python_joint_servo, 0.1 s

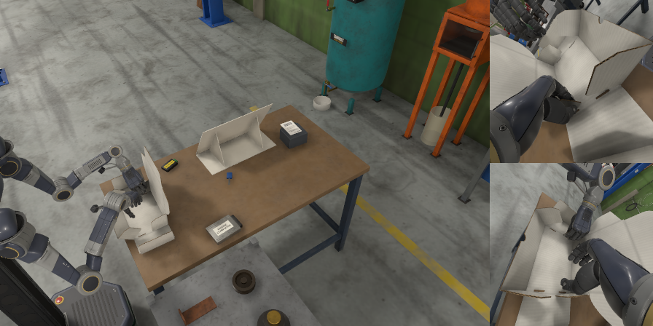R joints 26 32 -49 103 45 -86 -36, 458 -34 933, 15 -2 -99, 32 95 3, 43, tips 15 18 124, 20 76 125, 4 76 125, -12 77 122, -27 79 109. L joints 16 30 -13 74 45 -93 -91, 520 155 832, 18 -1 -98, -2 100 -1, 0, tips 15 -42 122, 18 -55 125, 4 -54 124, -12 -54 120, -28 -52 109. Torso joints 604. Base. Camera 419 -1184 2186, 34 64 -69, 86 -50 -4
right.servo_j([0.456, 0.560, -0.860, 1.800, 0.786, -1.495, -0.621])
right.gripper.move(0.043)
right.move_thumb(0.015, 0.018, 0.124)
right.move_index(0.020, 0.076, 0.125)
right.move_middle(0.004, 0.076, 0.125)
right.move_ring(-0.012, 0.077, 0.122)
right.move_little(-0.027, 0.079, 0.109)
left.servo_j([0.288, 0.516, -0.220, 1.283, 0.777, -1.626, -1.594])
left.gripper.move(0.000)
left.move_thumb(0.015, -0.042, 0.122)
left.move_index(0.018, -0.055, 0.125)
left.move_middle(0.004, -0.054, 0.124)
left.move_ring(-0.012, -0.054, 0.120)
left.move_little(-0.028, -0.052, 0.109)
torso.move(0.604)
base.move(0.000, 0.000, 0.000)

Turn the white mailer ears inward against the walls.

right.servo_j([0.585, 0.529, -0.859, 1.887, 0.885, -1.613, -0.812])
right.move_index(0.020, 0.077, 0.125)
right.move_ring(-0.012, 0.078, 0.121)
right.move_little(-0.027, 0.080, 0.109)
left.servo_j([0.287, 0.515, -0.221, 1.274, 0.774, -1.623, -1.595])
left.move_thumb(0.019, -0.066, 0.110)
left.move_index(0.020, -0.038, 0.118)
left.move_middle(0.004, -0.048, 0.121)
left.move_ring(-0.012, -0.053, 0.120)
left.move_little(-0.027, -0.051, 0.109)
